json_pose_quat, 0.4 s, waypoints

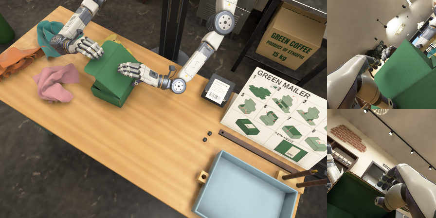R 520 -298 171, 36 89 -27, 9 26 96, 21, tips 15 28 124, 21 64 126, 4 63 125, -13 64 122, -28 67 110. L 569 -177 114, 6 -89 -44, 15 45 -88, 96, tips 15 10 124, 21 -104 124, 4 -104 125, -13 -104 122, -28 -103 103. Base. Camera 1080 -24 884, -43 2 -90, -10 99 7
{"right": {"position": [0.520, -0.298, 0.171], "rotation": [0.122, 0.147, 0.783, 0.592], "gripper": 0.021, "thumb": [0.015, 0.028, 0.124], "index": [0.021, 0.064, 0.126], "middle": [0.004, 0.063, 0.125], "ring": [-0.013, 0.064, 0.122], "little": [-0.028, 0.067, 0.110]}, "left": {"position": [0.569, -0.177, 0.114], "rotation": [0.064, 0.051, 0.848, -0.523], "gripper": 0.096, "thumb": [0.015, 0.010, 0.124], "index": [0.021, -0.104, 0.124], "middle": [0.004, -0.104, 0.125], "ring": [-0.013, -0.104, 0.122], "little": [-0.028, -0.103, 0.103]}, "base": [0.000, 0.000, 0.000]}

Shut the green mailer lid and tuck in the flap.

{"right": {"position": [0.519, -0.298, 0.167], "rotation": [0.125, 0.144, 0.774, 0.603], "gripper": 0.009, "thumb": [0.015, 0.035, 0.124], "index": [0.021, 0.059, 0.125], "middle": [0.004, 0.060, 0.125], "ring": [-0.013, 0.061, 0.122], "little": [-0.028, 0.062, 0.110]}, "left": {"position": [0.569, -0.177, 0.115], "gripper": 0.095, "thumb": [0.015, 0.009, 0.124], "little": [-0.028, -0.104, 0.103]}}
